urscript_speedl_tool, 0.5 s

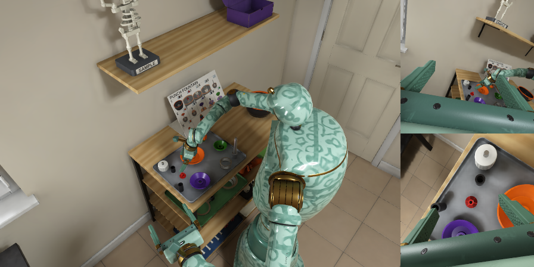R -150 1155 975, -42 91 -2, -1 1 100, 109. L -133 790 437, -49 7 87, 85 -17 49, 110. Base. Camera 1289, -3 70 72, 100 4 0

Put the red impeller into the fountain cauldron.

speedl(in_tool([-0.036, 0.006, 0.103, 0.00, -0.01, 0.00]), a=5) # right
rq_move(182) # right
speedl(in_tool([0.000, 0.000, 0.000, 0.00, 0.00, 0.00]), a=5) # left
rq_move(0) # left
set_base([0.000, 0.000, 0.000])
